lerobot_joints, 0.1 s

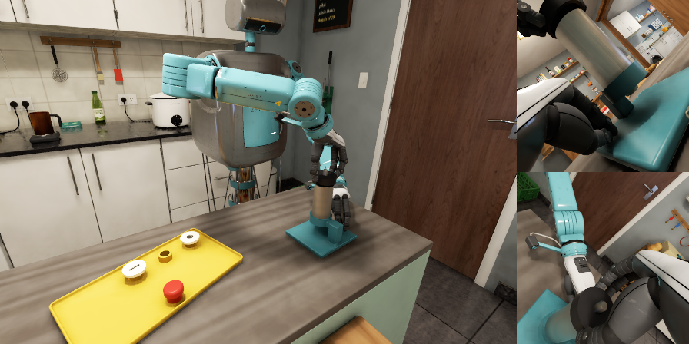R joints 96 42 -99 79 121 -56 -53, 538 -168 189, 0 0 -100, 18 98 0, 52, tips 15 10 124, 24 76 126, 7 76 125. L joints 41 1 -59 58 7 -4 25, 570 -118 26, 44 -44 -78, -55 55 -62, 0, tips 13 -48 122, 22 -51 126, 4 -51 127. Torso joints 347. Base. Camera 868 -727 437, -67 64 -36, 69 73 1
{"right_j1.pos": 96.0, "right_j2.pos": 41.5, "right_j3.pos": -99.3, "right_j4.pos": 79.4, "right_j5.pos": 121.3, "right_j6.pos": -55.7, "right_j7.pos": -53.2, "right_grip.pos": 54, "right_thumb_x.pos": 15.3, "right_thumb_y.pos": 9.6, "right_thumb_z.pos": 124.3, "right_index_x.pos": 24.1, "right_index_y.pos": 76.0, "right_index_z.pos": 125.5, "right_middle_x.pos": 6.7, "right_middle_y.pos": 76.5, "right_middle_z.pos": 125.1, "left_j1.pos": 41.4, "left_j2.pos": 1.1, "left_j3.pos": -59.1, "left_j4.pos": 57.6, "left_j5.pos": 7.1, "left_j6.pos": -3.8, "left_j7.pos": 24.6, "left_grip.pos": 0, "left_thumb_x.pos": 13.0, "left_thumb_y.pos": -48.0, "left_thumb_z.pos": 122.0, "left_index_x.pos": 21.9, "left_index_y.pos": -50.6, "left_index_z.pos": 125.7, "left_middle_x.pos": 3.6, "left_middle_y.pos": -51.0, "left_middle_z.pos": 126.6, "t1.pos": 347.2, "forward.pos": 0.0, "left.pos": 0.0, "turn_left.pos": 0.0}

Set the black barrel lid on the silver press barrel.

{"right_j1.pos": 94.4, "right_j2.pos": 41.3, "right_j3.pos": -99.1, "right_j4.pos": 78.7, "right_j5.pos": 120.9, "right_j6.pos": -54.8, "right_j7.pos": -54.2, "right_grip.pos": 38, "right_thumb_x.pos": 16.3, "right_thumb_y.pos": 30.6, "right_thumb_z.pos": 121.6, "right_index_x.pos": 22.9, "right_index_y.pos": 66.1, "right_index_z.pos": 124.1, "right_middle_x.pos": 6.5, "right_middle_y.pos": 65.3, "right_middle_z.pos": 122.1, "left_j1.pos": 41.5, "left_j2.pos": 0.8, "left_j3.pos": -59.3, "left_j4.pos": 56.4, "left_j5.pos": 7.2, "left_j6.pos": -3.5, "left_j7.pos": 24.7, "left_grip.pos": 0, "left_thumb_x.pos": 15.9, "left_thumb_y.pos": -47.1, "left_thumb_z.pos": 122.6, "left_index_x.pos": 20.5, "left_index_y.pos": -43.1, "left_index_z.pos": 122.9, "left_middle_x.pos": 4.2, "left_middle_y.pos": -46.3, "left_middle_z.pos": 124.4, "t1.pos": 347.0, "forward.pos": -0.1, "left.pos": -0.1, "turn_left.pos": 0.0}
